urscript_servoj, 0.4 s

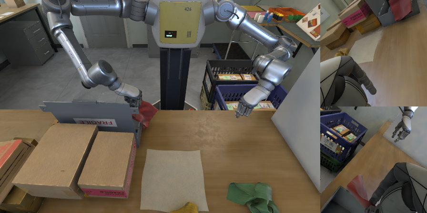R joints 88 72 -121 104 -29 31 89, 523 -218 127, 0 0 -100, 2 100 0, 0, tips 17 44 133, 18 60 134, 7 48 68, -11 46 60. L joints 20 64 -25 124 72 -62 -8, 542 295 113, 0 0 -100, -59 81 0, 18, tips 15 -27 134, 16 -75 136, 7 -47 80, -11 -44 72. Torso joints 698. Base. Camera 1099 -71 682, -72 -3 -69, -3 100 -1
servoj([1.5376, 1.2488, -2.1076, 1.8149, -0.5023, 0.5335, 1.5451]) # right
rq_move(255) # right
set_thumb([0.017, 0.044, 0.133]) # right
set_index([0.018, 0.060, 0.134]) # right
set_middle([0.007, 0.048, 0.068]) # right
set_ring([-0.011, 0.046, 0.060]) # right
servoj([0.3448, 1.1178, -0.4373, 2.1567, 1.2650, -1.0891, -0.1344]) # left
rq_move(211) # left
set_thumb([0.015, -0.027, 0.134]) # left
set_index([0.016, -0.075, 0.136]) # left
set_middle([0.007, -0.047, 0.080]) # left
set_ring([-0.011, -0.044, 0.072]) # left
set_torso([0.698])
set_base([0.000, 0.000, 0.0000])

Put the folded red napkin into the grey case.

servoj([1.5234, 1.2584, -2.1052, 1.8079, -0.5018, 0.5405, 1.5277]) # right
set_thumb([0.017, 0.051, 0.130]) # right
set_index([0.019, 0.052, 0.131]) # right
set_middle([0.007, 0.048, 0.069]) # right
rq_move(210) # left
set_thumb([0.014, -0.027, 0.134]) # left
set_middle([0.007, -0.047, 0.079]) # left
set_ring([-0.011, -0.043, 0.072]) # left
set_base([0.000, 0.000, 0.0004])
